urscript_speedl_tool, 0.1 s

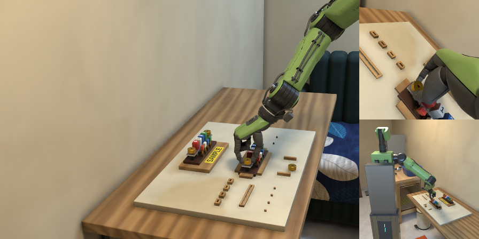R 175 603 1279, -2 100 0, -100 -2 2, 8, tips 11 30 124, 16 63 125, 7 44 66, -10 41 58. Base. Camera 1491, -2 34 94, 100 5 0

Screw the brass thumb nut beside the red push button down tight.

speedl(in_tool([0.000, 0.000, 0.000, 0.00, -0.04, 0.31]), a=5)
rq_move(255)
set_thumb([0.008, 0.025, -0.005])
set_index([0.003, -0.014, -0.006])
set_middle([0.000, 0.000, 0.000])
set_ring([0.000, 0.000, 0.000])
set_base([0.000, 0.000, 0.00])
